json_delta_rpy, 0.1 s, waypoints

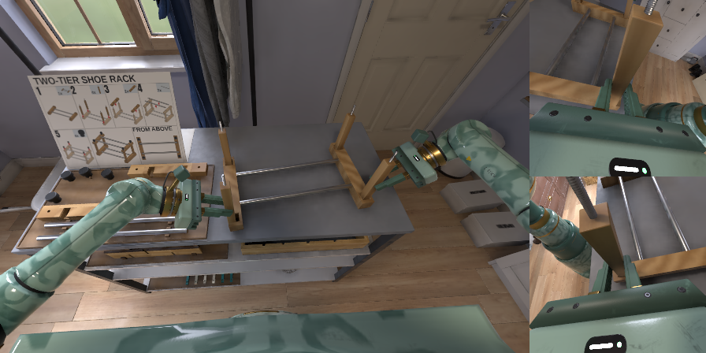R 443 -338 108, -10 76 -65, 99 13 0, 21. L 387 80 107, 12 -85 -51, -99 -15 2, 21. Base. Camera 122 -5 596, 59 -3 -81, -5 -100 0

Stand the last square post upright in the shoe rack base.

{"right": {"position": {"x": 0.6, "y": 1.1, "z": 0.9}, "rotation": {"roll": -0.4, "pitch": 0.0, "yaw": 0.0}, "grip": 0.00}, "left": {"position": {"x": 1.4, "y": 2.9, "z": -4.1}, "rotation": {"roll": 0.9, "pitch": 0.3, "yaw": -0.3}, "grip": 0.00}, "base": {"forward": 0.0, "left": -0.8, "turn_left": 0.0}}
